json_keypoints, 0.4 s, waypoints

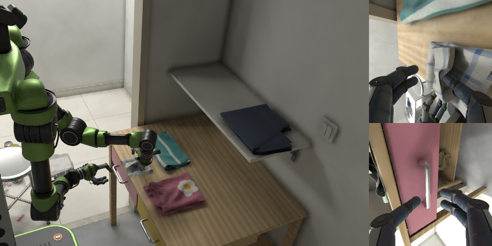R 420 71 690, 82 12 -56, -55 -8 -83, 34, tips 0 -26 146, 12 25 147, -12 25 147. L 558 21 799, 0 74 -67, 0 -67 -74, 44, tips 0 31 146, 12 -30 147, -12 -30 147. Base. Camera -46 -1356 2104, 43 69 -58, 88 -46 10
{"right": {"points": [321.0, 56.9, 757.0, 434.6, 73.5, 712.7, 404.5, 69.4, 667.5], "thumb": [0.0, -26.4, 145.7], "index": [11.5, 25.3, 146.5], "middle": [-11.5, 25.1, 146.6]}, "left": {"points": [557.9, -67.8, 879.8, 557.7, -0.5, 775.5, 557.9, 42.5, 822.8], "thumb": [0.0, 31.2, 145.9], "index": [11.5, -29.8, 147.1], "middle": [-11.5, -29.7, 146.9]}, "base": [0.0, 0.0, 0.000]}

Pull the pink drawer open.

{"right": {"points": [321.0, 57.2, 757.0, 434.5, 73.7, 712.5, 404.6, 69.6, 667.7], "thumb": [0.0, -25.6, 145.7], "index": [11.5, 24.7, 146.5], "middle": [-11.5, 24.9, 146.5]}, "left": {"points": [558.2, -65.2, 884.3, 558.1, 0.3, 777.9, 558.2, 47.0, 829.3], "thumb": [0.0, 34.2, 145.9], "index": [11.5, -32.8, 147.1], "middle": [-11.5, -32.7, 146.9]}}
